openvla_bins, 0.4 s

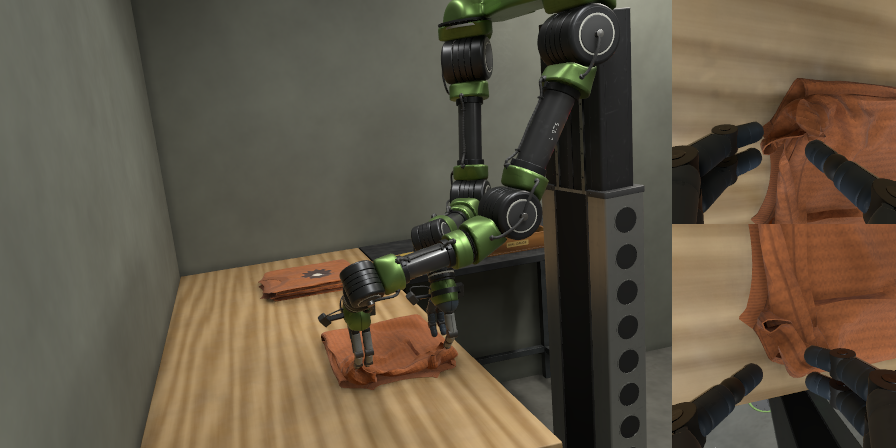R 249 261 1372, 7 91 42, -22 -39 89, 33, tips 0 -26 146, 12 24 147, -12 24 147. L 52 294 1324, 7 91 41, -22 -39 89, 33, tips 0 25 145, 12 -24 146, -12 -25 146. Base. Camera 646, -12 -97 -20

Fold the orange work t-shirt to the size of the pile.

127 120 127 117 130 126 67 128 128 128 128 128 128 128 128 128 127 120 127 117 129 126 66 128 128 128 128 128 128 128 128 128 128 128 128
